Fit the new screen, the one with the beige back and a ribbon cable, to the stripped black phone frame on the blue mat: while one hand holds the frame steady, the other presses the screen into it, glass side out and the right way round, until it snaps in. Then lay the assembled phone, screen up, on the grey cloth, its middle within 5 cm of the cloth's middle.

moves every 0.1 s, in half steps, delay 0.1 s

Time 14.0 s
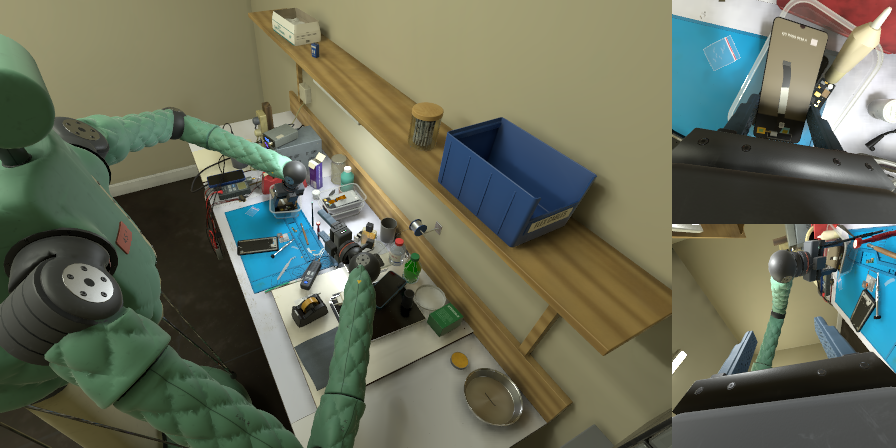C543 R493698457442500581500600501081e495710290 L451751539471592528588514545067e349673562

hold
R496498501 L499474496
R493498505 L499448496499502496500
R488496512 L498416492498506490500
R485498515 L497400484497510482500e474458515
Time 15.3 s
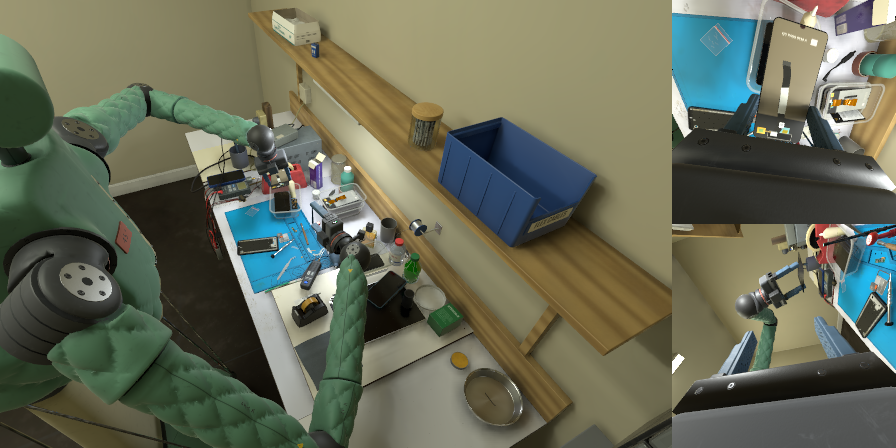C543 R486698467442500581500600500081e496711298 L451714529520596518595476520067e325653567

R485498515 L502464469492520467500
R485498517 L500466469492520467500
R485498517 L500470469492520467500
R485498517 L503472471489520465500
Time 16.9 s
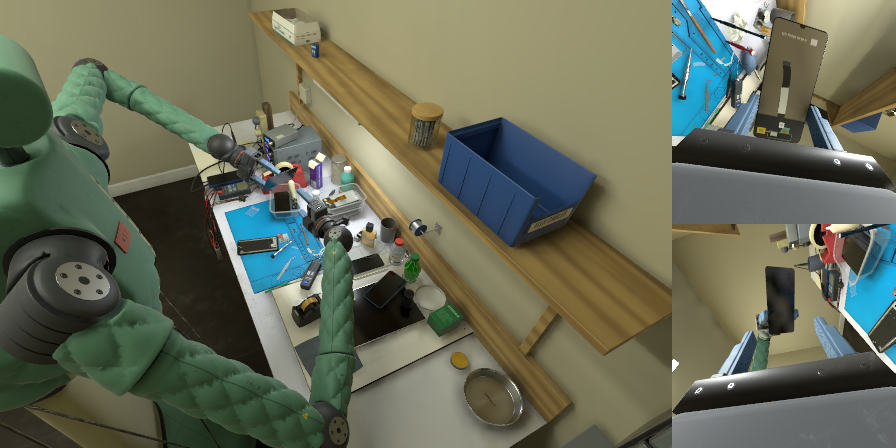C543 R474698483442500581500600500081e498713313 L452695504586537464537407494067e293630562

R485496515 L500494459492518467500
R485496515 L501498455492520467500
R487496515 L504502456492520471500
R487498515 L508506460493518473500
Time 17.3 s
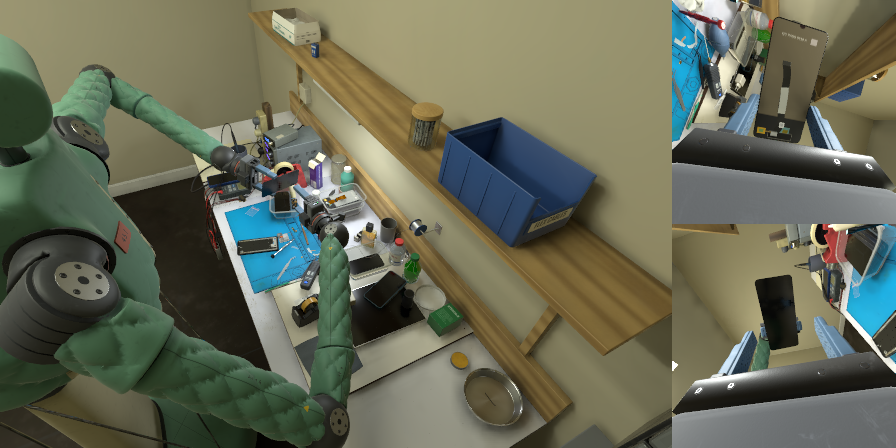C543 R471698487442500581500600500081e498713317 L453695496586513450513401496067e296636562

R490498510 L512512465494512479500
R493498505 L513514475498506488500e536540505
L509508484499504494500
R498496498 L504500491
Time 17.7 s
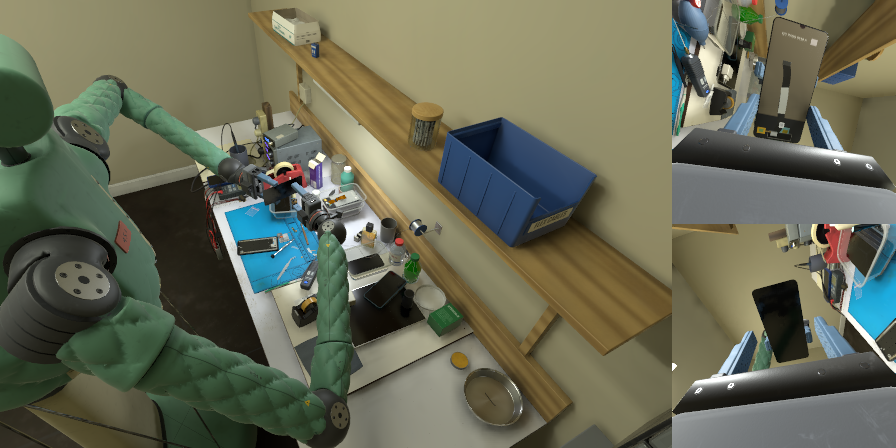C543 R469698490442500581500600500081e498714320 L456698490582501443501400499067e303645563

hold
L497498496
hold
hold
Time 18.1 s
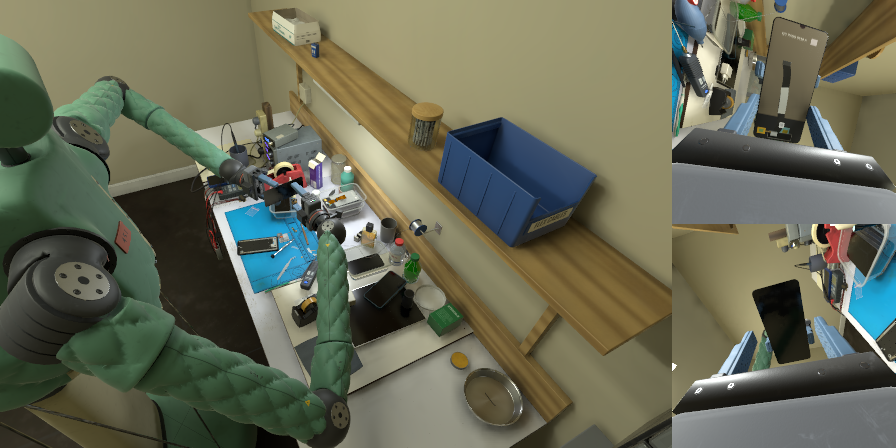C543 R469698490442500581500600500081e498714320 L456698490582500443500400500067e304646563

R487498515
R473496530502500500500
R470494532
R476496525502500500500
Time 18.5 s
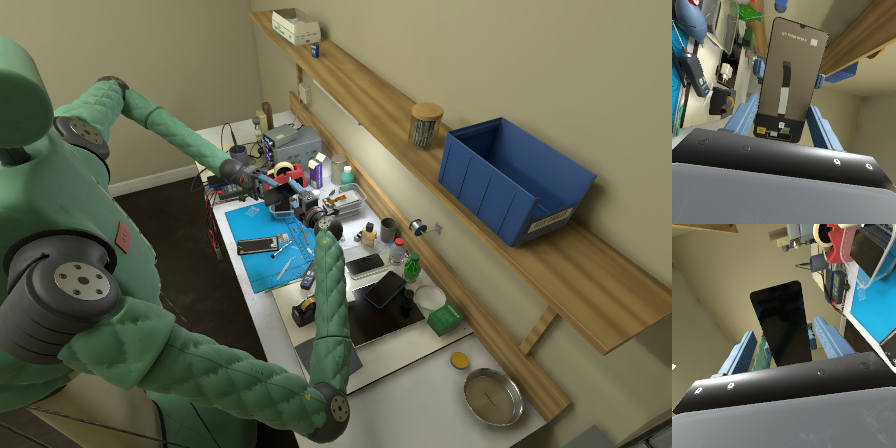C543 R466698494442500581500600500081e498714323 L456698490582500443500400500067e304646563

R487496515
R491496506
R496496501
hold
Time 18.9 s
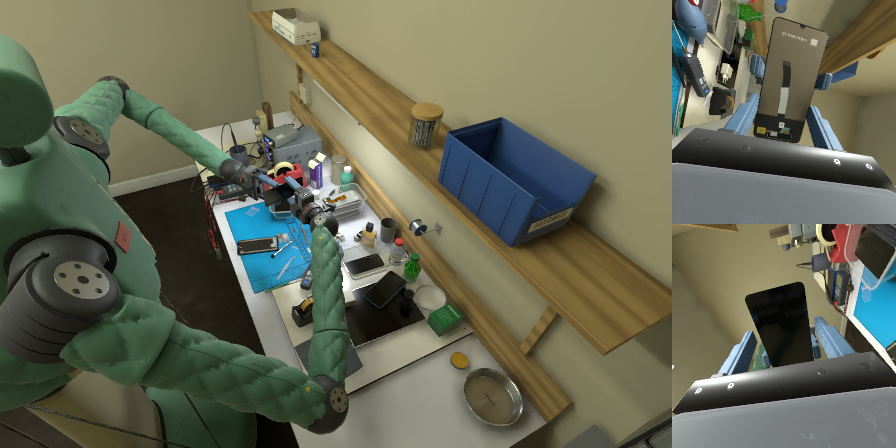C543 R463698498442499581500600501081e497715328 L456698490582500443500400500067e304646563

R500496498500500500460
R499496496500500500460
R499498496500500500460
R499498496500500500460
R500496498500500500490
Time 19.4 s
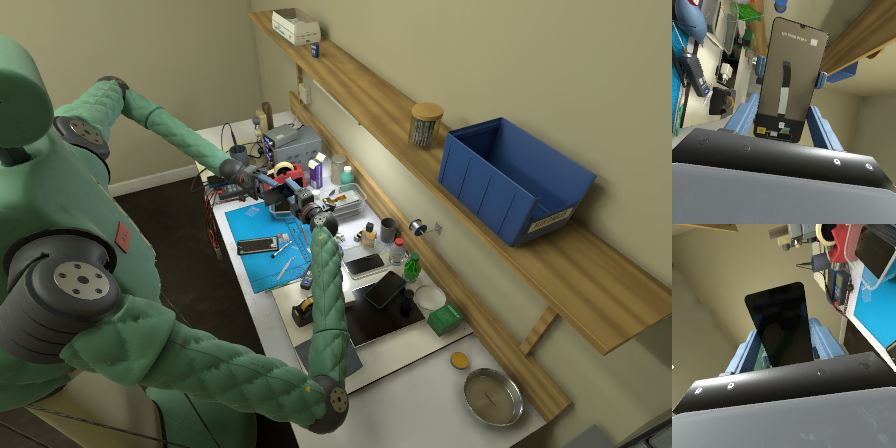C543 R463698498442499581500600501067e497715328 L456698490582500443500400500067e304646563

R500496498500500500490
R500496498502500500490
hold
hold
hold
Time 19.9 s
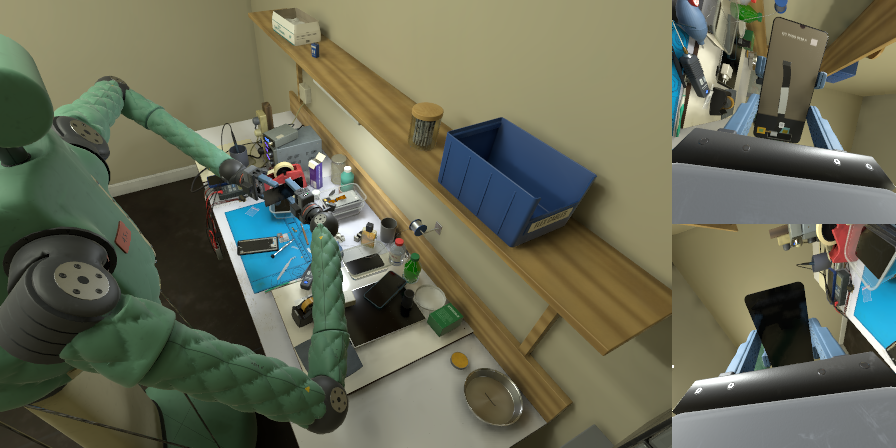C543 R464698498442499581500600501067e497715328 L456698490582500443500400499067e304646563

hold
L499496496500500500519
hold
hold
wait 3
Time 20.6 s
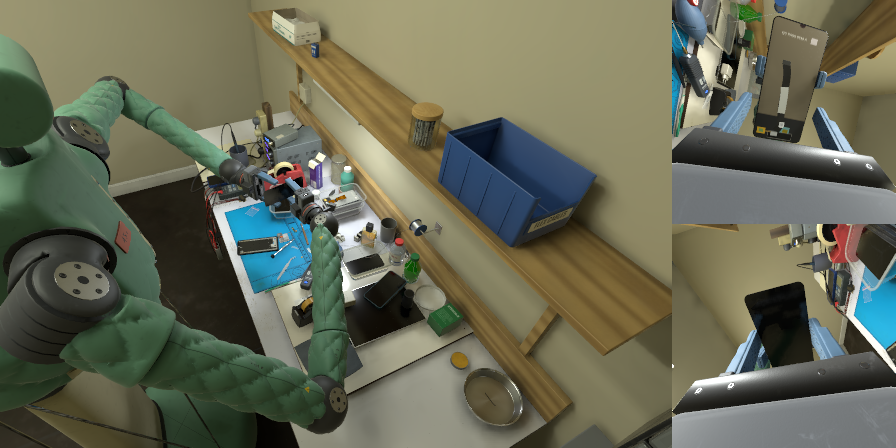C543 R464698498442499581500600501067e497715328 L456698490582500443500400499086e304646563

R502498489498500500500 L488500502502500502500
R508502476494502499500 L470504512509500502500
R510508467487504494500 L449510518516500501500
R505512464482504491500 L434518517524500497500
R500518467475504488500e559426478 L435522511520498490500
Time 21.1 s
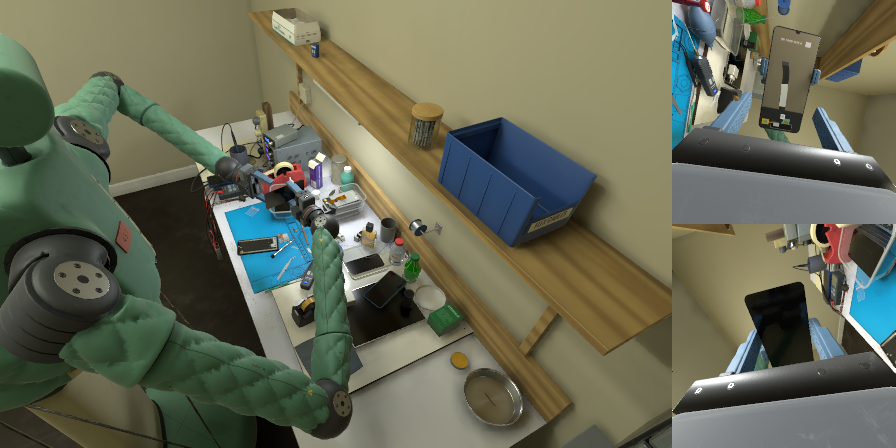C543 R465699494443504582501600497067e501711324 L450699493582504443501400493086e299640563

R497522472473506489500e563414488 L447520502510494478500
R495520474473506489500 L461520497502490469500
R495520476473506489500 L467520496502482467500
R491520477473506489500 L473520495505474473500
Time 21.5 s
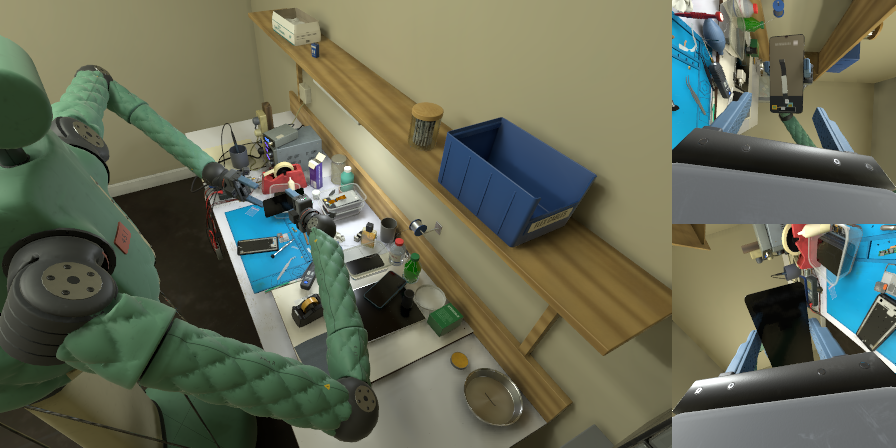C543 R465704489448522582508597479067e514693319 L439704494585498447487402484086e294636561

R490520478475504488500 L478520494508470480500
R490520478473504489500 L483520495514468487500
R490520478473506489500 L487522496517468495500
R490518478473506489500 L491526498521470504500
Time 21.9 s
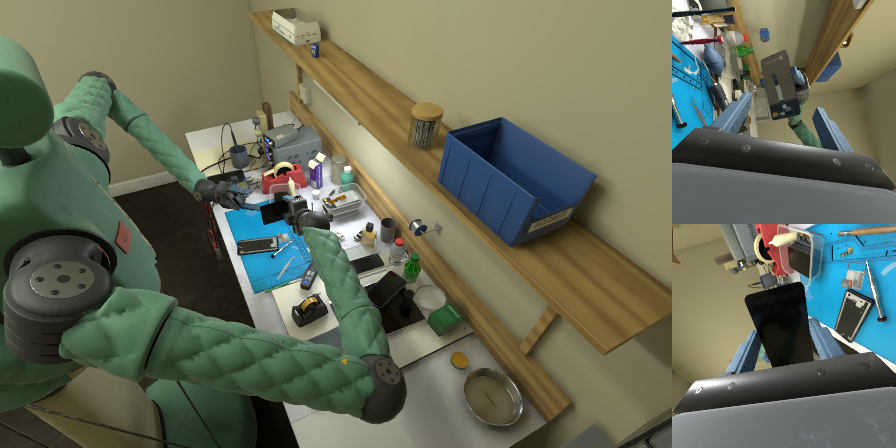C543 R463709484453541578514591461067e524673321 L434709494593487465477406474086e294641561

R488520480473506489500 L495528497525474512500
R486520480473506489500 L495526495528480517500
R486520480473506489500e508478531 L495528495529486521500
R488518480473506489500e507476535 L495526495529492523500
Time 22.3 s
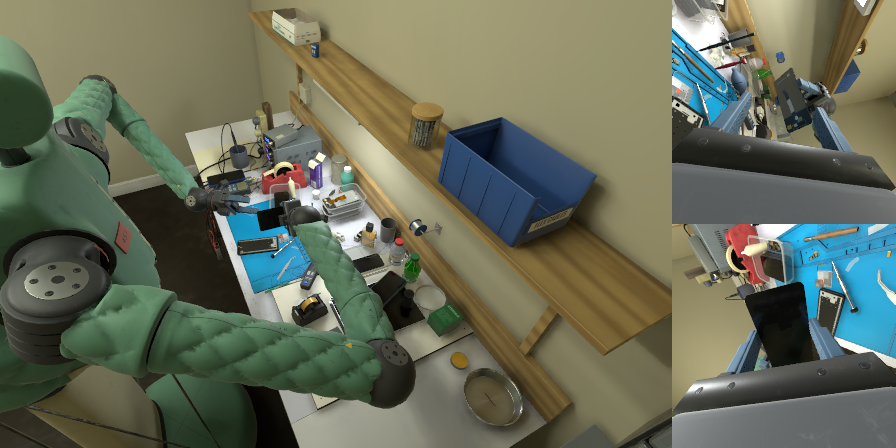C543 R461714481461559570519580443067e526666324 L433715494598497482489411455086e293643560

R490520482475506488500e507476535 L495524493529496525500
R488520480475506488500 L494522491530500527500
R488518480473506489500 L494522491528504527500
R488520480473508489500 L495522493528506527500
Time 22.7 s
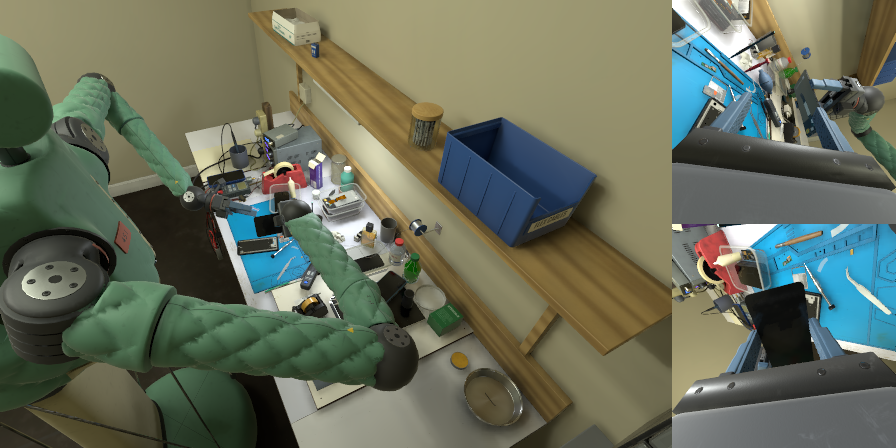C543 R459718477469574560522567429067e528661330 L432721493598518487506422437086e293641560

R486520480473506489500 L493522493528506527500
R486520480473506489500 L490522492528506527500
R488518480473506489500e502474553 L488520490528508527500
R486520480473506489500 L486522489528510527500
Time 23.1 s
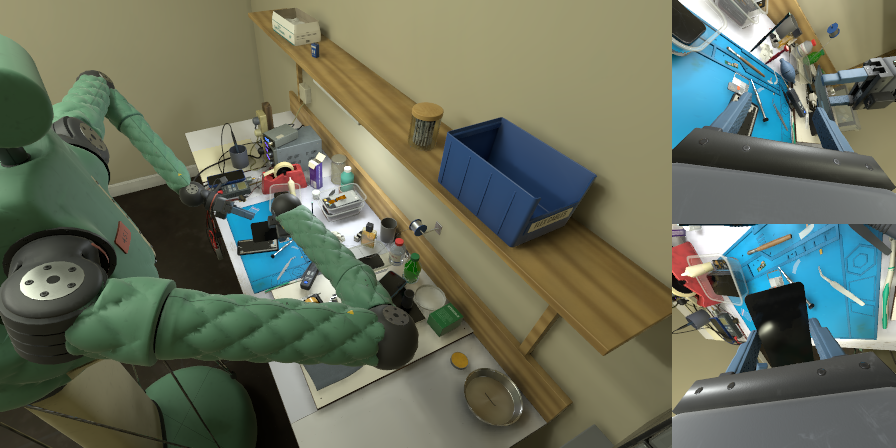C543 R456723473478586545523550416067e528658339 L431726492591539489517439423086e293640560

R486518480475506488500 L484522489527510525500
R486520480475506488500 L482524489529510525500
R486520480473506489500 L482524489529510525500
R488520480473506489500 L481526487531510523500
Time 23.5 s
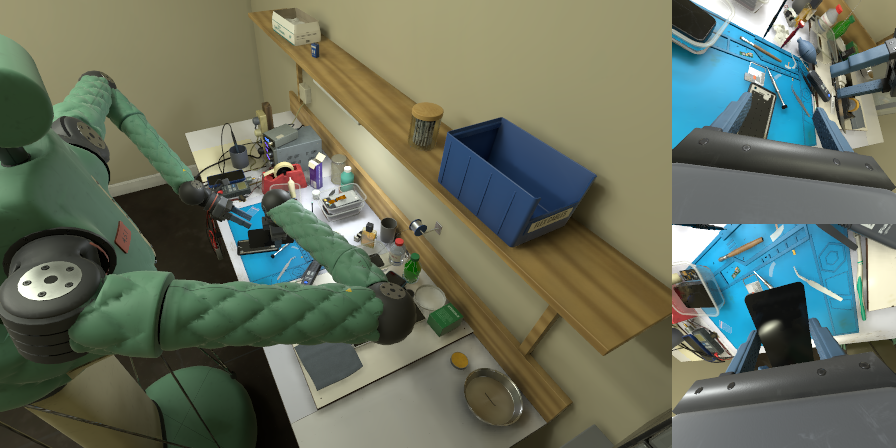C543 R453728470487595529522532408067e528654349 L427732490582557493520459411086e294641561

R486522480473506489500e491486559 L479528486532508518500
R486522482476506490500e489490557 L479534488532506516500
R487522484478506490500 L477544488531506514500
R489522486482504491500 L482546489526504509500e527544501
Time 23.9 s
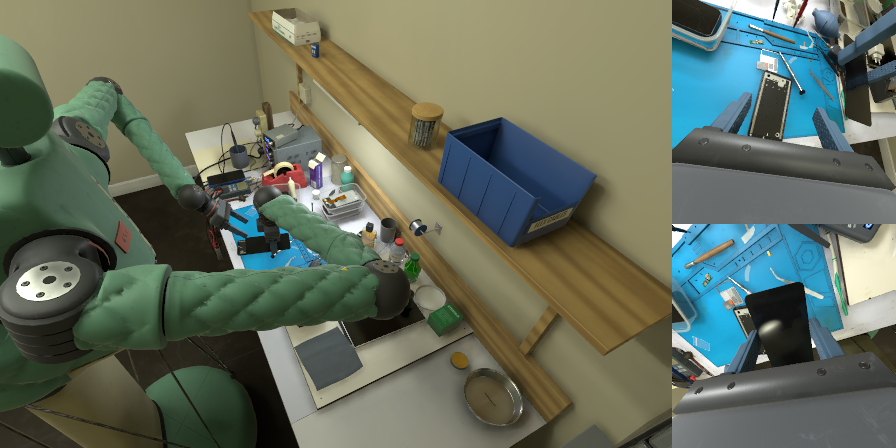C543 R451733466495599511519512403067e526651361 L423739488573569502519484403086e298647561

R492520489487502494500 L486542489519502504500
R496514491491502498500 L491528494513500502500
R497506494 L495514493
hold
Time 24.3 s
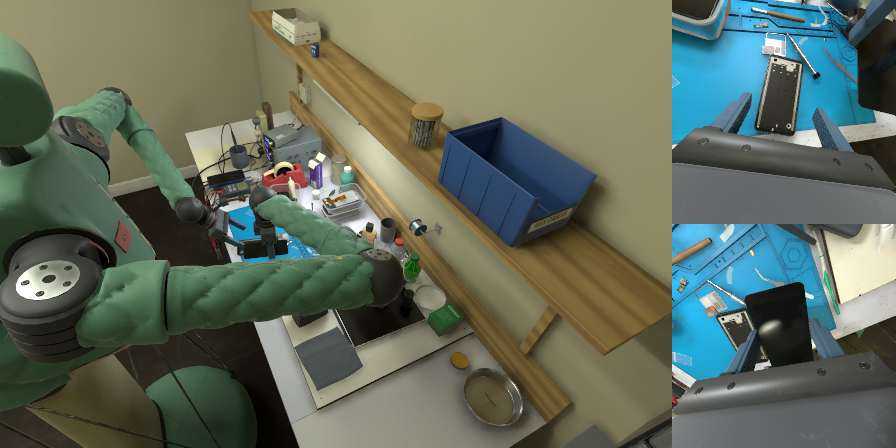C543 R449738464499600501517501401067e524652367 L420748487570571511517499401086e302655561

hold
L498498498
hold
hold
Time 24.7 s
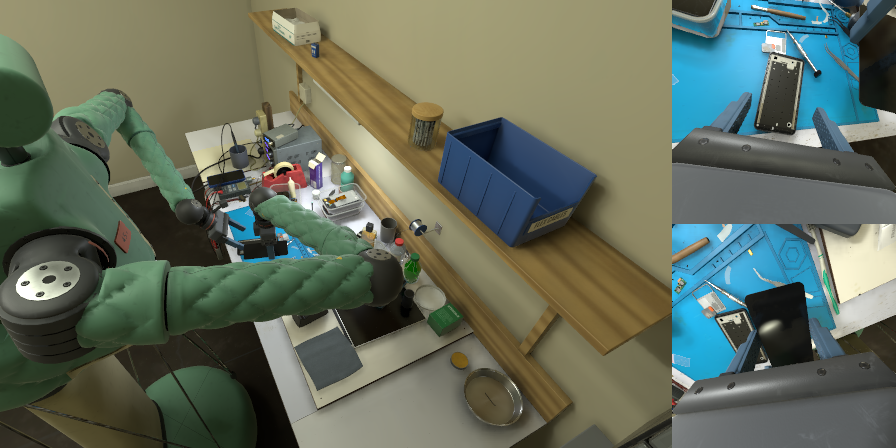C543 R449738464499600500517500401067e524652367 L420748487570571512517499402086e302656561

hold
R499502515 L504516501502500502500
R496506533 L511536504
R494512554 L511544504502500500500
R493516569500498498500 L507538503
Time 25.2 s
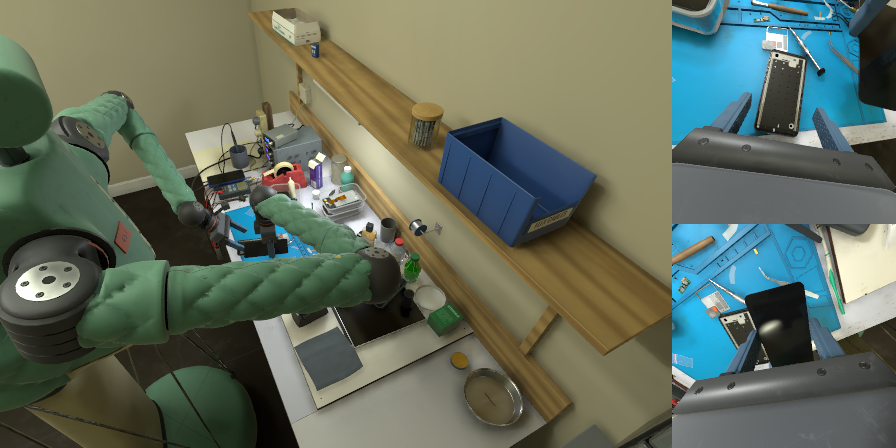C543 R449739468499600500517500401067e523653370 L421752487569571512517500402086e304658561

R490524575e467518570 L502528500
R487530570500500500500e464522566 L500518498
R479540561e461534561 L499508496
R471548548e460538555
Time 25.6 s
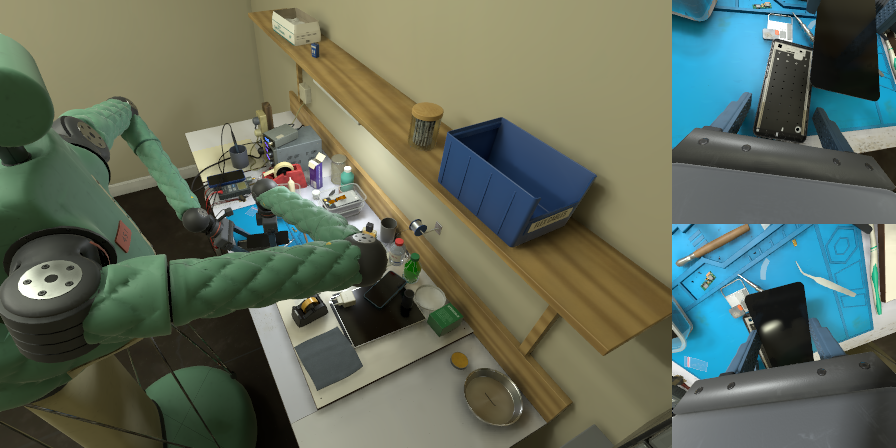C543 R447745483500600499518499402067e517656383 L422759488570571513517500402086e305663560

R454550527 L500498498
R443546509
R446532496
R457518490
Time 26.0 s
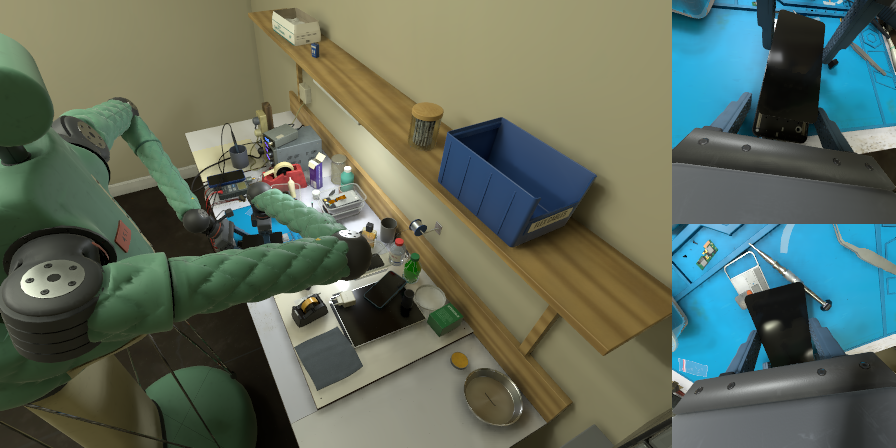C543 R439755491500600499517499402067e509664392 L422760488569571513517501402086e306663560

R476506492
R491504496
hold
hold
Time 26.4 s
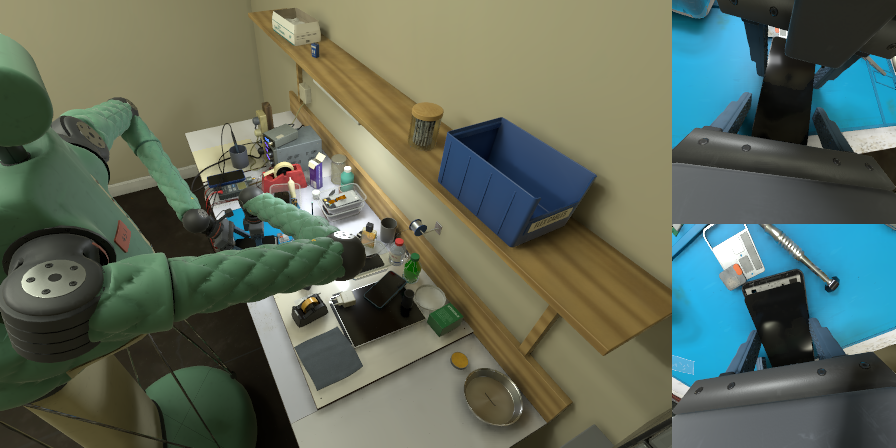C543 R433758490500600500517500402067e507667394 L422760488569571513517501402086e306663560

L499496496500500500460
L499496496500500500460
L500498498500500500460
L500498498500500500460
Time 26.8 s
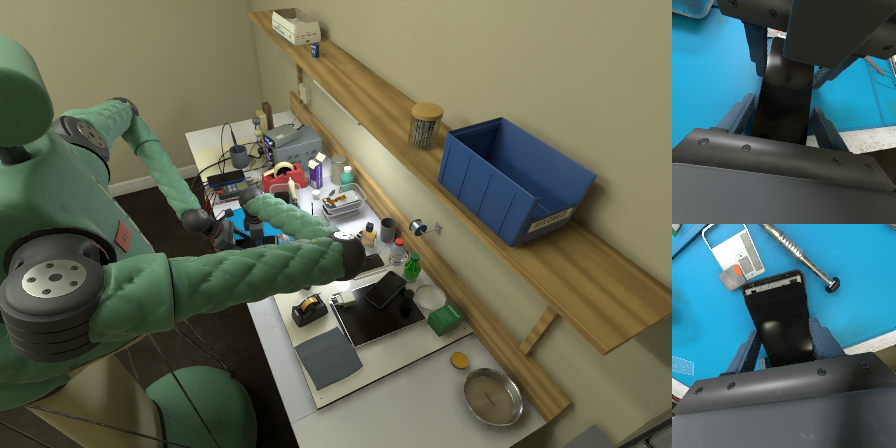C543 R433759490500600500517500402067e507667394 L422759488569571513517500402073e306663560

L500498498500500500490
L500498498500500500490
L500498498500500500490
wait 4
R506498497
R514500497
R512502498
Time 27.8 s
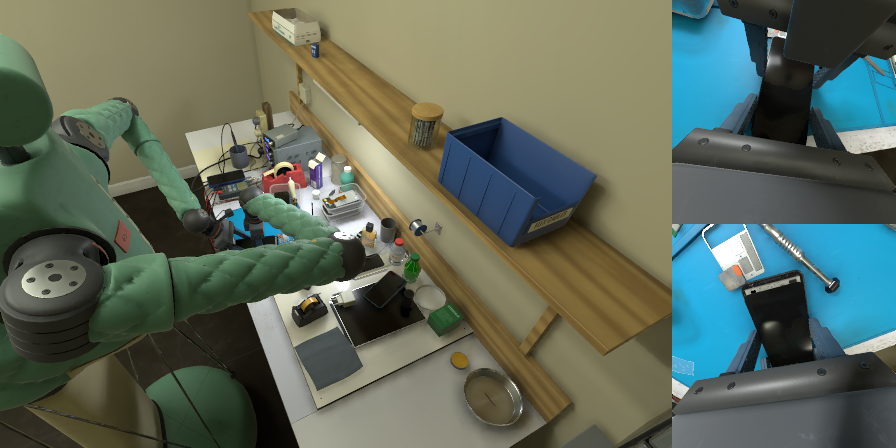C543 R434759490500600500517500402067e507667394 L422759488569571513517500402073e306663560

R506502499500500500510
R500500498500500500508
hold
hold
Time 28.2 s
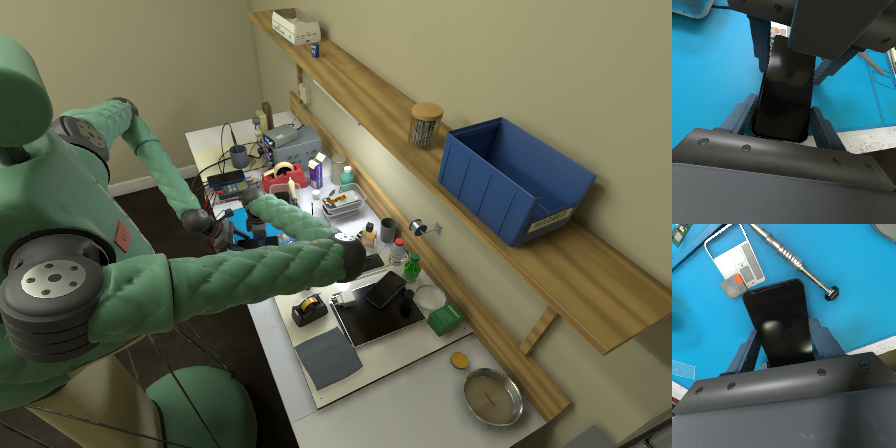C543 R435759490500600500518500402067e508667393 L422759488569571513517500402073e306663560

hold
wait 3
R500498498
R500490498
R500484498500500500475
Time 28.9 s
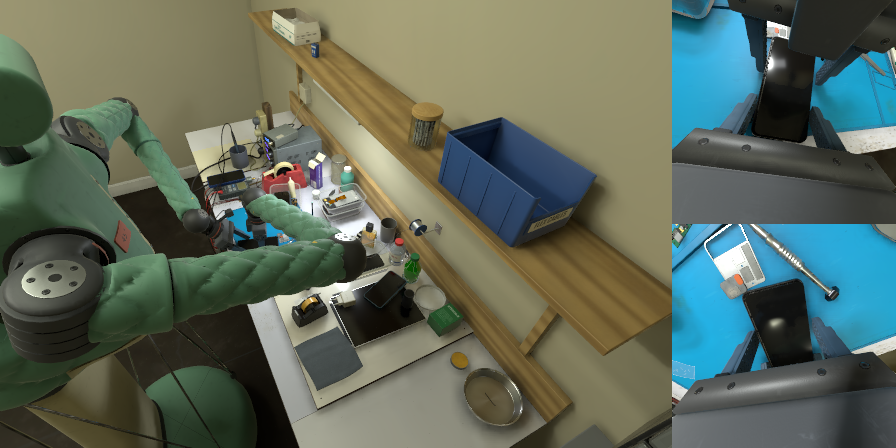C543 R435759490500600500517500402075e508667393 L423759488569571513517500402073e306663560

R496484503
R495492507500500498460
R494498509500500498460
R496500509500500500460
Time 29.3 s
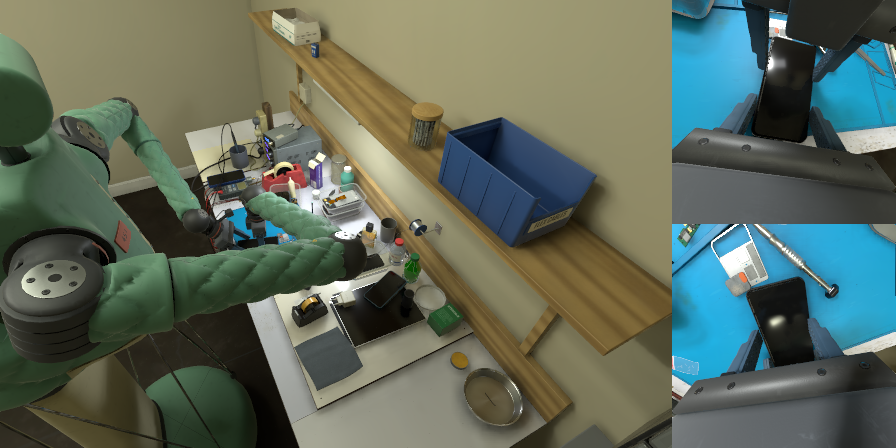C543 R435757491500600500518500402054e508666394 L423759488569571513517501402073e306663560

R497502507
R499504504
hold
hold
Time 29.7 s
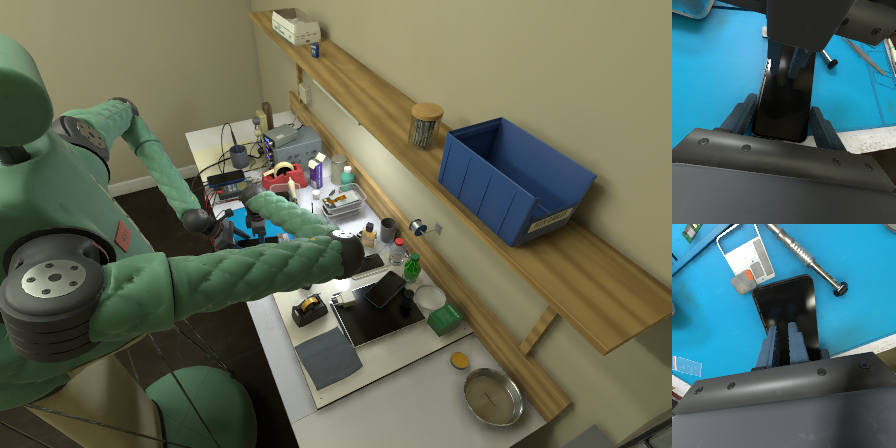C543 R434758493500600499517499402014e506667396 L423759488569571513517500402073e306663560

hold
R498498498
R498500498
hold
R500500498
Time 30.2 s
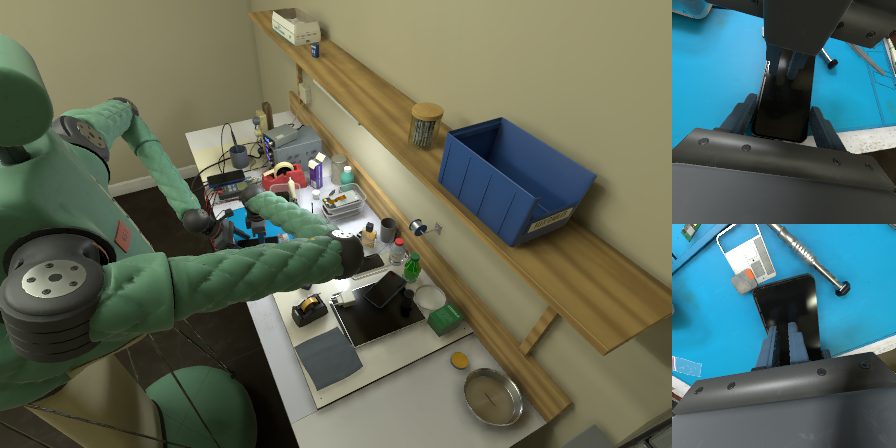C543 R434759493500600499517499402014e506667396 L423759488569571513517501402073e306663560

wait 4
R500498498
R500492498
R500482498
R499474496
R499478496
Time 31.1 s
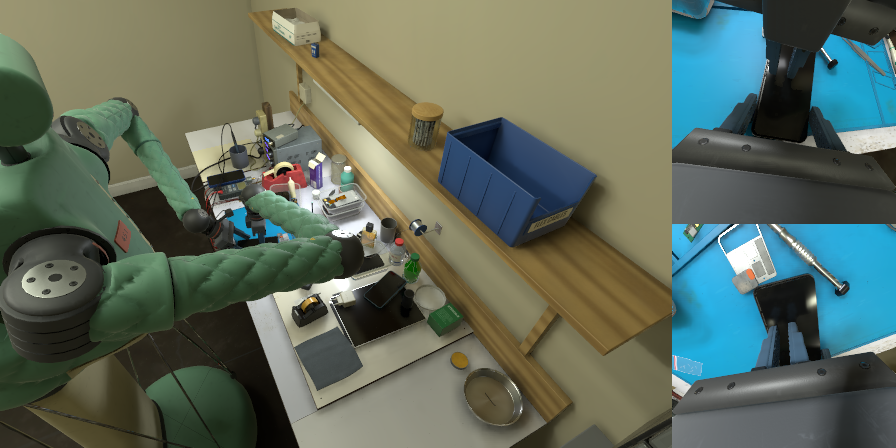C543 R434758493500600499517499402014e506666396 L423759488569571513517501402073e306663560

hold
hold
hold
R508456488502500498500
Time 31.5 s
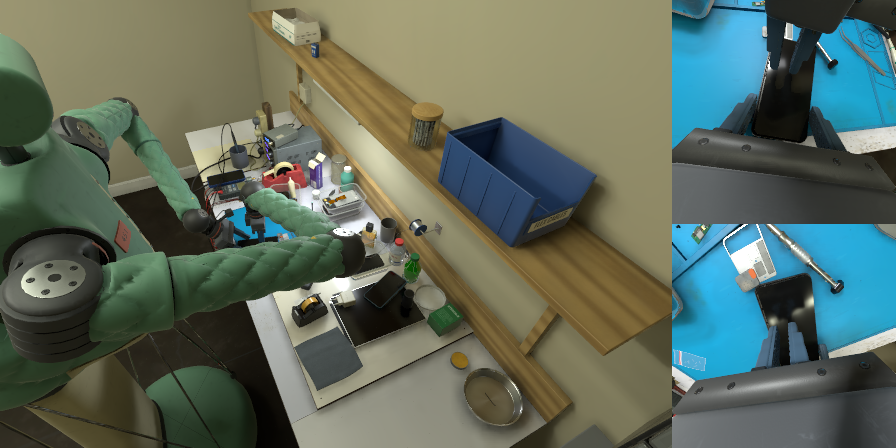C543 R434755493500600499518499402014e507665396 L423759488569571513518501402073e306663560

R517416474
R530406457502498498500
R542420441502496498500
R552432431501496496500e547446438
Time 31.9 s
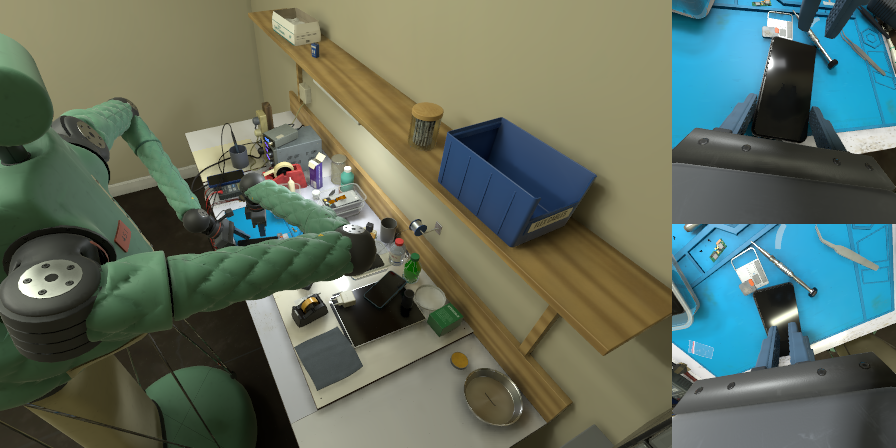C543 R439740487502600501518500402014e512658391 L423759488569571513517501402073e306663560

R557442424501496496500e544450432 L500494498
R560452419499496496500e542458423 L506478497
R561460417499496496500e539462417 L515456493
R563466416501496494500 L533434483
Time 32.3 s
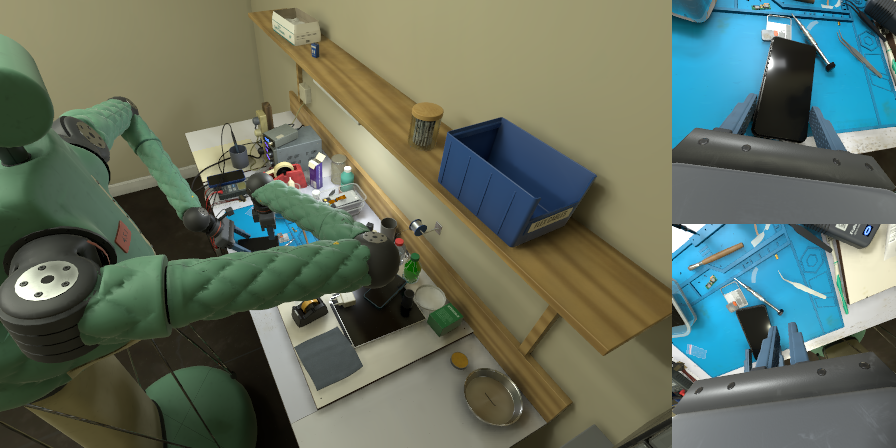C543 R451729471505600502521501402014e523647375 L423757488569571512517500402073e306662560

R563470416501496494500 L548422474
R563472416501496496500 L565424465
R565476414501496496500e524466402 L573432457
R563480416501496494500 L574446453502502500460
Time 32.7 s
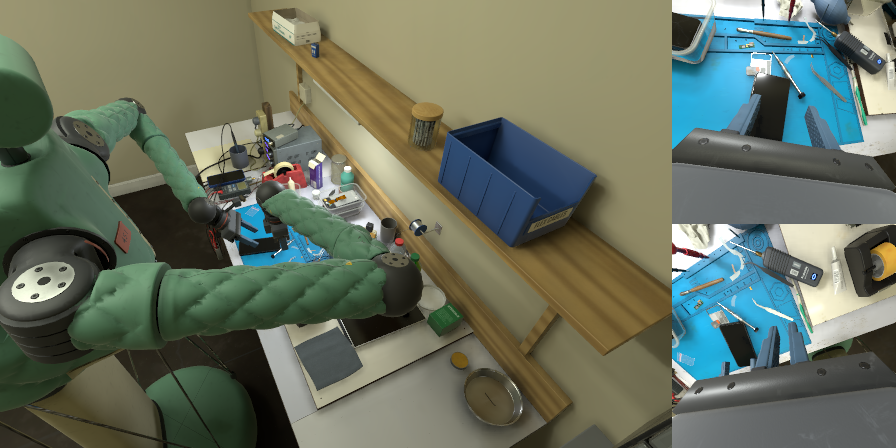C543 R465723453508600503524501403014e530639354 L435742482569571512517500402063e312664561

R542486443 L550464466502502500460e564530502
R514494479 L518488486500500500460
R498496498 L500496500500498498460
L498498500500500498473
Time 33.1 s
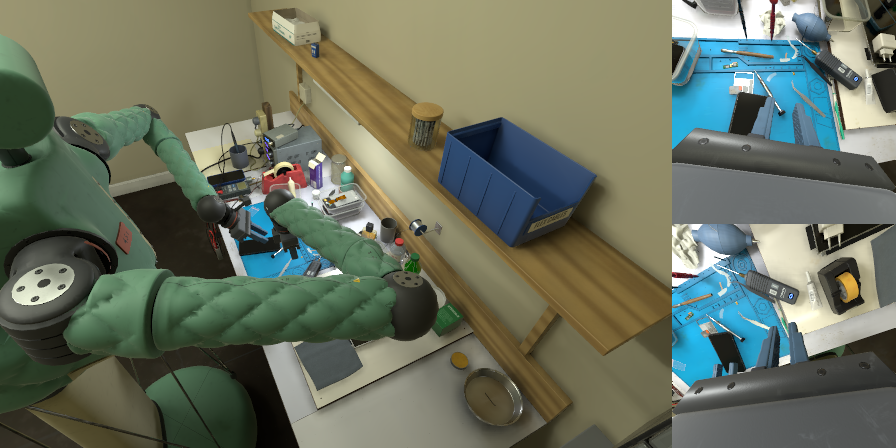C543 R472721444510599504526501403014e532634340 L443736477569571512517501401023e323670561

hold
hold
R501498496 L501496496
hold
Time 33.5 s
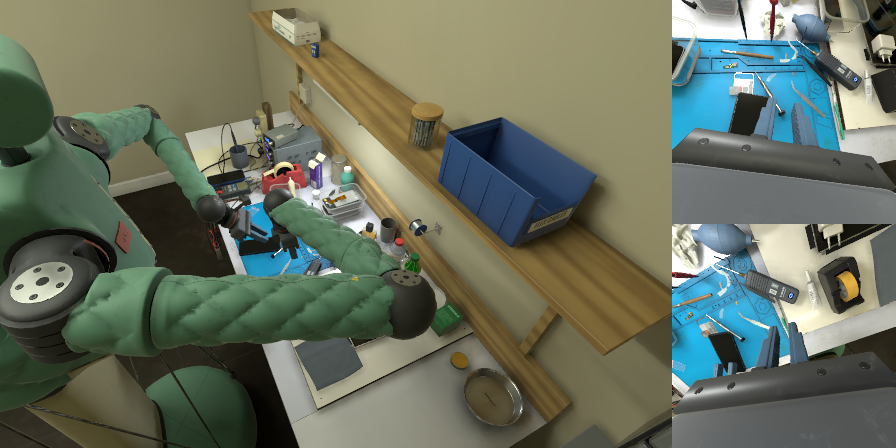C543 R472721444511599503526501403014e532634340 L444736477570571512516500401012e324671561

hold
L473510518500500500540
L447522533500498500540
L434528537500498500540
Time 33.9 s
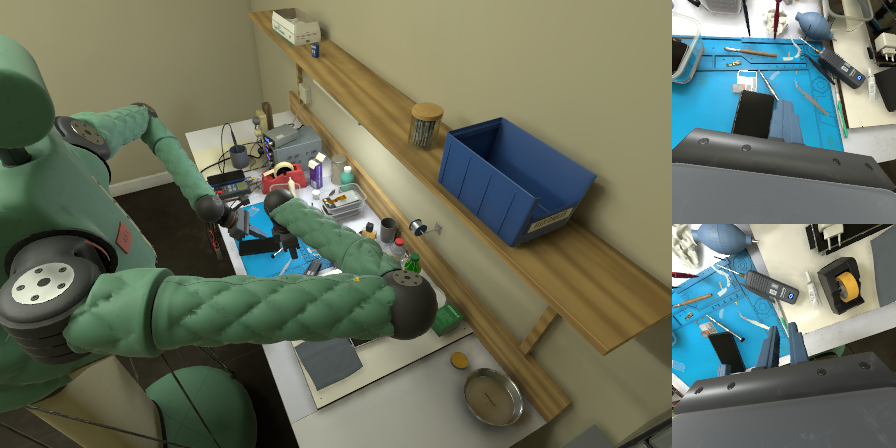C543 R472721444511599503526501403014e532634340 L440738479569571512517500401000e321669561

R497496496 L435528531500498500540
L438530524500498500540
L446530517500498500540
L459528510500500500521
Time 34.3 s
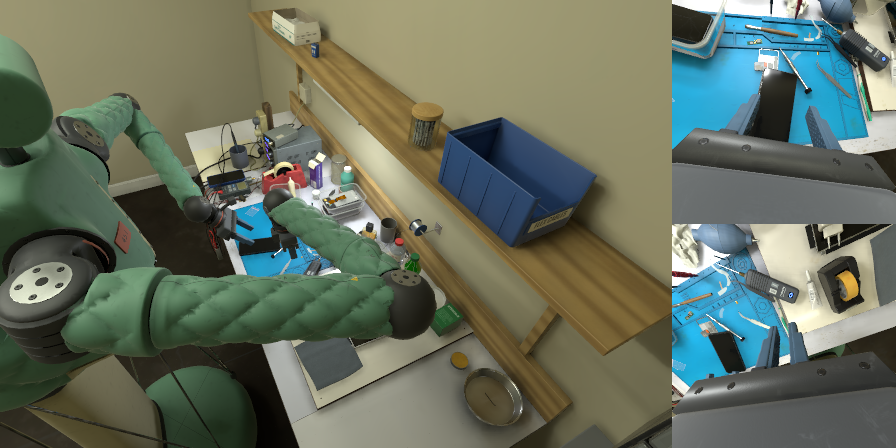C543 R472721444511599504526501403014e532634340 L427744486570571513519500402075e308660561

L474522503
R500498498 L486512501
hold
hold
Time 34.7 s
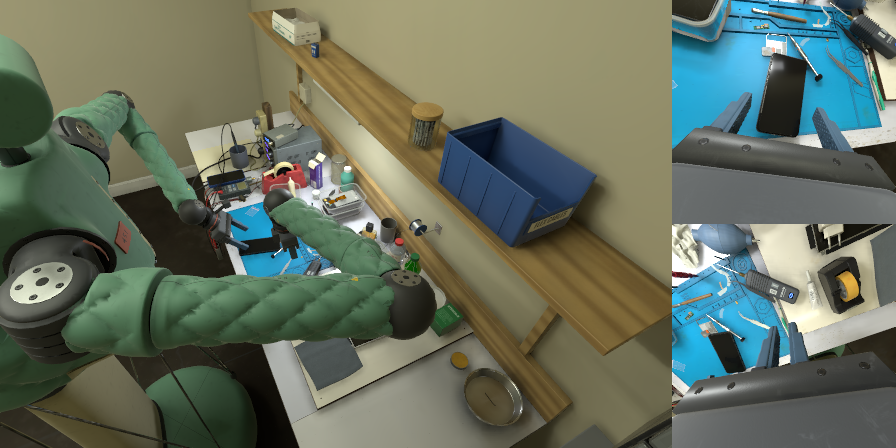C543 R472721444511599503526501403014e532634340 L422749487570571513518500402086e304657561

L499498496
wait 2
L506516499
L510534498
L509540496
